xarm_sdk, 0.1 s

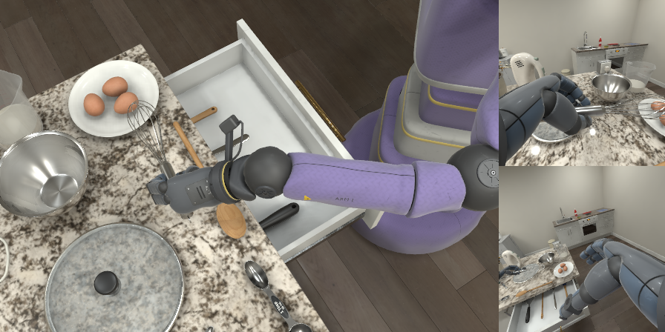R 478 -55 626, -7 76 -64, 100 9 -1, 83, tips 17 -11 104, 26 92 107, 7 92 107. L 568 604 325, 53 -35 -77, -67 -73 -13, 12, tips 14 -24 105, 26 -51 106, 7 -51 106. Camera 329 895 1084, 14 -41 -90, -97 -24 -4
right.set_servo_cartesian([478.5, -54.5, 626.5, -179.3, -49.9, 94.7])
right.set_gripper_position(850)
right.move_thumb(16.7, -10.8, 104.2)
right.move_index(26.3, 91.7, 106.6)
right.move_middle(7.2, 91.7, 106.6)
left.set_servo_cartesian([568.3, 603.6, 324.5, -170.1, -38.2, -49.0])
left.set_gripper_position(121)
left.move_thumb(14.1, -23.9, 105.3)
left.move_index(26.3, -51.3, 106.2)
left.move_middle(7.2, -51.3, 106.2)

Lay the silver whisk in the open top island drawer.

right.set_servo_cartesian([479.9, -54.7, 628.7, -179.0, -50.0, 94.4])
left.set_servo_cartesian([568.7, 603.2, 327.7, -170.1, -38.3, -49.0])
left.set_gripper_position(3)
left.move_thumb(24.1, -46.9, 97.3)
left.move_index(26.3, -37.8, 99.5)
left.move_middle(7.2, -44.1, 103.3)
